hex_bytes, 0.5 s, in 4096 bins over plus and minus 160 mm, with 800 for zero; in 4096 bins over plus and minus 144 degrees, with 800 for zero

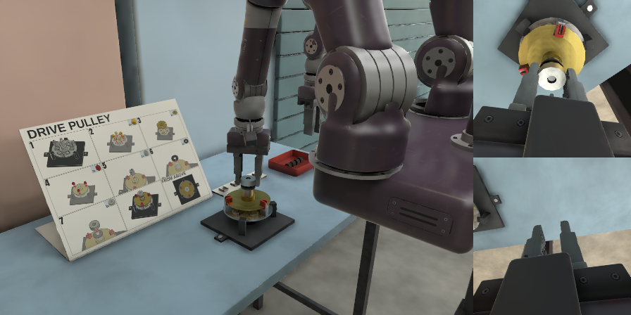R 210 308 1008, -1 100 0, 67 1 74, 25. L 29 381 834, 0 100 0, 98 0 -18, 37. Base. Camera 1344, 0 36 93, 100 0 0

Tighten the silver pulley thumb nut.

800800800800800800BCE7FD7FD8027FF7FDB83FD8800800800
